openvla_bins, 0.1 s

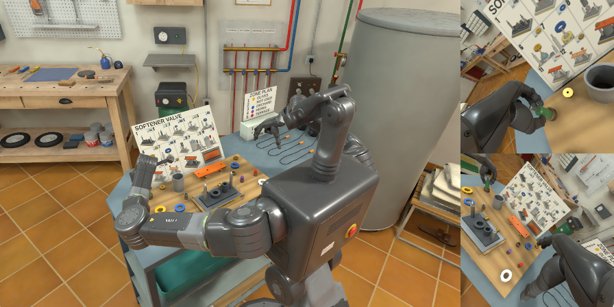R 161 -50 1241, -4 82 57, -82 -35 46, 96, tips 15 -12 123, 23 106 124, 6 106 125, -10 40 66, -21 39 59. L -361 144 1233, -4 82 57, 56 49 -67, 18, tips 15 -27 124, 24 -61 126, 7 -60 125, -10 -40 66, -21 -39 60. Base. Camera 908, 3 -82 -57

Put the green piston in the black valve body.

128 128 128 128 128 128 255 128 128 128 128 128 128 128 128 128 128 128 128 128 128 128 128 128 128 128 128 128 42 128 128 128 128 128 128 128 129 128 128 128 128 128 128 128 128 128 128
